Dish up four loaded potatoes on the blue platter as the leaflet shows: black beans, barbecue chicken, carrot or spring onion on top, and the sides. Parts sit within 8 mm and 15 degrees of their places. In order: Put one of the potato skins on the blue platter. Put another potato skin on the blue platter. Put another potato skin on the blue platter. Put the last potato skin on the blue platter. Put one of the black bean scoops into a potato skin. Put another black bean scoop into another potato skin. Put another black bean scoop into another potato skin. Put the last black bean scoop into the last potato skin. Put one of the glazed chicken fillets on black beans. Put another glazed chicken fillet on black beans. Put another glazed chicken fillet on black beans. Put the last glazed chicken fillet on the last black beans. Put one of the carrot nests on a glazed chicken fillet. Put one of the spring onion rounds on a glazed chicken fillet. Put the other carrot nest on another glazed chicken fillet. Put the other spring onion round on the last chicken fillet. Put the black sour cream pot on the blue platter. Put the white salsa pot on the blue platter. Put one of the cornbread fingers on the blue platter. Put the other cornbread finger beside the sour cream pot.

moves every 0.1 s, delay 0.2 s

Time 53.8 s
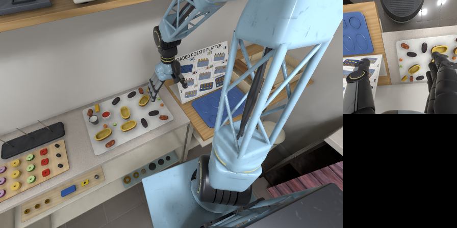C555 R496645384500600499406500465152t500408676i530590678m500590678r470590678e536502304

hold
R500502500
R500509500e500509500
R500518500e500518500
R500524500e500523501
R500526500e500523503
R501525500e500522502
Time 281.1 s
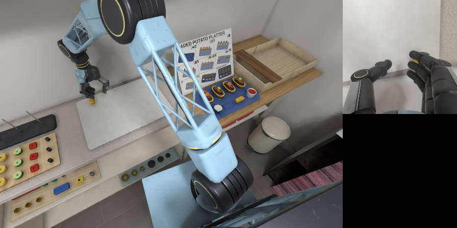C555 R393666399501600499403501477042t500467676i530532678m500531678r470532678e477540343

R484511500500497501500
R493507500
hold
hold
R501500500
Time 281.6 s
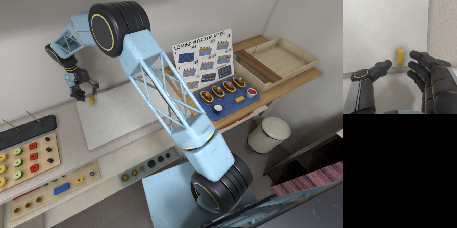C555 R380670399500600500405500469042t500467676i530532678m500531678r470532678e469549346

hold
hold
hold
R500507500500499500500t500503500i500498500m500497500r500497500
R500514501t500501500i500500501m500499500r500500501
R500521501t500504499i500499500m500498499r500498500
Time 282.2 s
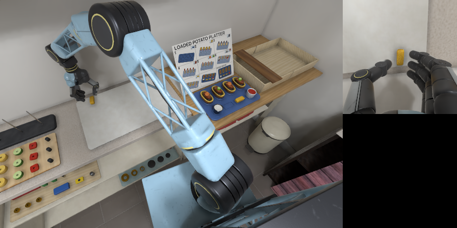C555 R380670399500600500405500469042t500467676i530532678m500531678r470532678e469549346

R500523500t500502500i500498500m500498500r500498500
R501519500t500505500i500495500m500494500r500494500
R500512500t500507500i500492500m500491500r500492500
R500505500t500510500i500490500m500489500r500490500
Rt500506500i500489500m500495500r500495500
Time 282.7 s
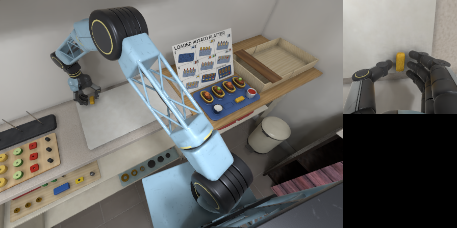C555 R380680399500600500405500468035t500470675i530530678m500528678r470529678e467553348

Ri500495500m500496500r500495500
R501500500500499500500t500498500i500496500m500501500r500496500
Rt500502499i500501499m500498499r500499499
Rt500506498i500500499m500496499r500499499
Rt500509497i500499499m500495498r500499499
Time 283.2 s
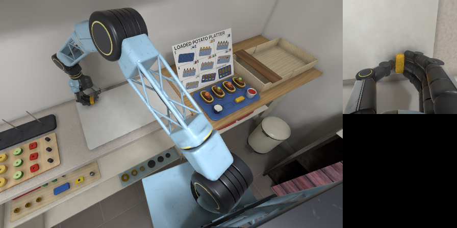C555 R380681399500600500405500468022t500476676i530518678m500521678r470519678e466554348

Rt500508498
R500498500t500506498r500497499
R500491500i500498499m500494498
R501482500
R508473500500502500500
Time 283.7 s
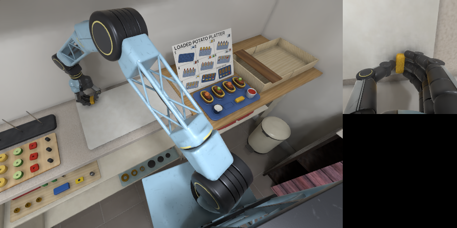C555 R380681399500600500405500468019t500478675i530519677m500521678r470519678e466554348

R517469499500504500500
R534472499500507500500
R548480498500509500500
R556488498500511500500
R557493497499511500500
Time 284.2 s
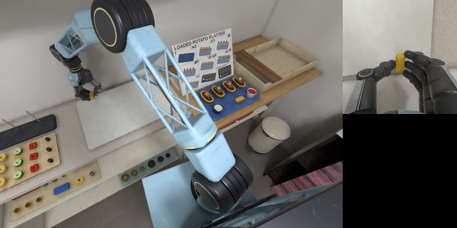C555 R390668399500600500403500475019t500478675i530519677m500521678r470519678e477540343

R557497497499511499500
R558498498499511499500
R558498498500511499500
R558498497500512500500
R557498497499512500500
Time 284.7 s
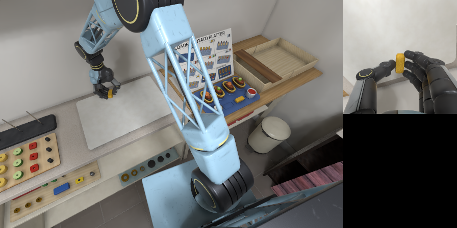C555 R416665398500600500400500492019t500478675i530519677m500521678r470519678e490528338

R558498497499511499500
R558498498499511499500
R557498497500511499500
R557498498500511500500
R557498497499511500500
